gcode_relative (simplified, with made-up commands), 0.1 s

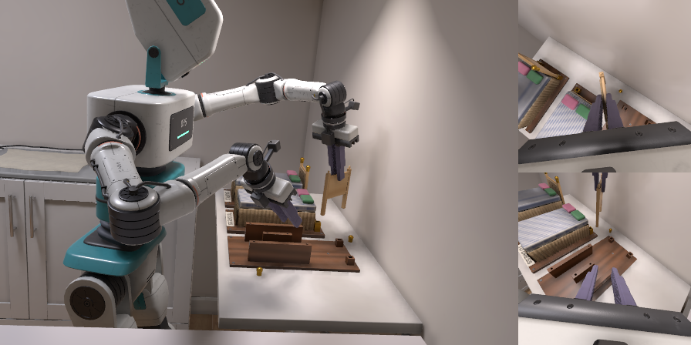R 469 -86 1044, 41 58 -71, 82 -58 1, 32. L 583 162 1110, 19 28 -94, 82 -57 0, 10. Base. Camera 518 -1215 1473, -12 96 -27, 98 15 10

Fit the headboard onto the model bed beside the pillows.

T2 G91 G1 X-8.3 Y8.8 Z-1.5 A0.0 B0.0 C8.2 S0.1
